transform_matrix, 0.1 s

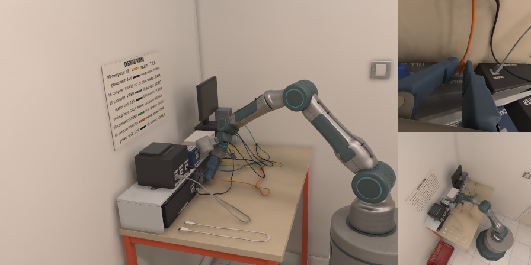R 708 -12 870, 28 40 -87, -12 92 38, 14. Base. Camera -30 1352 1594, 46 -83 -31, -88 -46 -8
matrix: -0.952 -0.120 0.283 0.708 0.003 0.917 0.398 -0.012 -0.308 0.379 -0.873 0.870; gripper: 0.014
base: 0.000 0.000 0.000

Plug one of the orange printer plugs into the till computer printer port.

matrix: -0.941 -0.132 0.313 0.718 -0.011 0.933 0.360 -0.014 -0.339 0.335 -0.879 0.871; gripper: 0.008
